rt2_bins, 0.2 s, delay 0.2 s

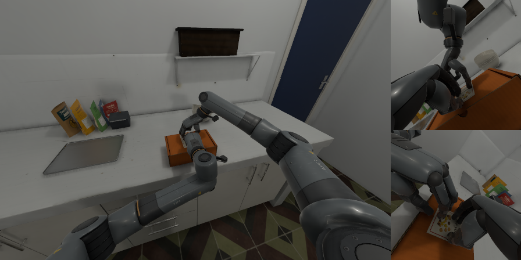R 669 -162 96, 1 4 -100, 16 99 4, 30, tips 17 23 123, 26 70 125, 6 70 125, -13 40 67. L 607 -157 105, 67 2 -75, -74 -2 -67, 12, tips 17 -33 124, 25 -61 124, 6 -61 124, -13 -40 67. Base. Head -17 34. Camera 134 -26 519, 79 -24 -56, -30 -96 0

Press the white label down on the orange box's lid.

0 128 128 128 128 128 128 175 128 128 128 128 128 128 128 128 128 128 128 128 126 128 128 128 128 128 223 128 128 128 128 128 128 128 128 128 128 128 128 128 128 128 128 128
